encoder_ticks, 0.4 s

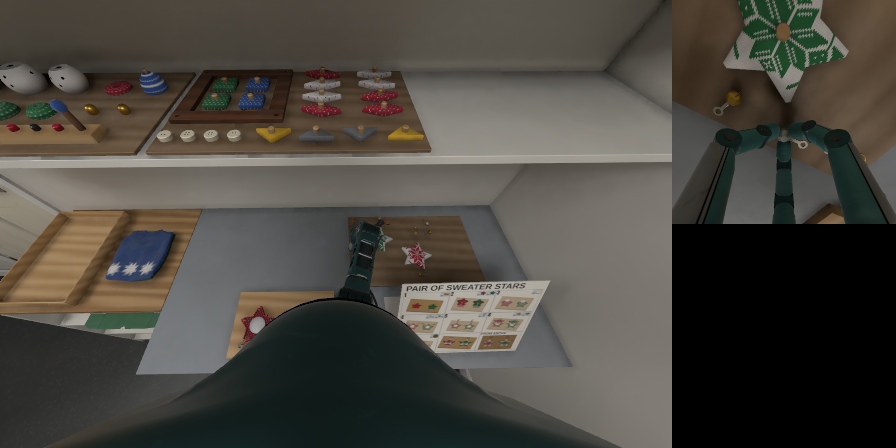R joints 14 22 62 14 -46 157, 555 -97 33, 0 0 -100, -100 -4 0, 12, tips 0 -15 152, 13 7 152, -12 7 152. Torso joints 795. Base. Camera 101 0 878, 56 0 -83, 1 -100 0
2206,2297,2757,2213,1522,3838,12,0,-15,152,13,7,152,-12,7,152,795,0,0,2048

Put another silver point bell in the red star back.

2206,2291,2805,2204,1480,3852,0,0,-8,149,3,2,147,-3,2,147,795,0,0,2048
